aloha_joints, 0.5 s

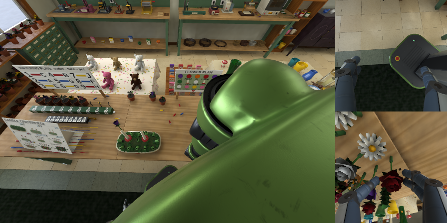R joints 81 0 100 -37 -78 -93, 110 -688 992, 9 -28 -96, 95 32 0, 48, tips 0 -33 145, 12 32 147, -12 33 147. L joints 68 -14 55 0 -87 -41, 160 231 706, 30 -34 -89, -78 -62 -3, 126, tips 0 75 145, 12 -74 147, -12 -74 147. Torso joints 816. Base. Head -42 57. Camera 108 -55 1810, 39 -36 -85, -67 -75 1
[1.184, -0.241, 0.964, 0.006, -1.519, -0.707, 1.00, 0.000, 0.075, 0.145, 0.012, -0.074, 0.147, -0.012, -0.074, 0.147, 1.415, -0.002, 1.754, -0.642, -1.369, -1.619, 0.38, 0.000, -0.033, 0.145, 0.012, 0.032, 0.147, -0.012, 0.033, 0.147, 0.816, 0.000, 0.000, 0.000, -0.729, 1.000]

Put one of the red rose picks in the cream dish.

[1.185, -0.241, 0.964, 0.006, -1.519, -0.707, 1.00, 0.000, 0.075, 0.145, 0.012, -0.074, 0.147, -0.012, -0.074, 0.147, 1.415, -0.002, 1.761, -0.641, -1.375, -1.624, 0.25, 0.000, -0.023, 0.144, 0.012, 0.025, 0.146, -0.012, 0.026, 0.146, 0.816, 0.000, 0.000, 0.000, -0.728, 1.000]
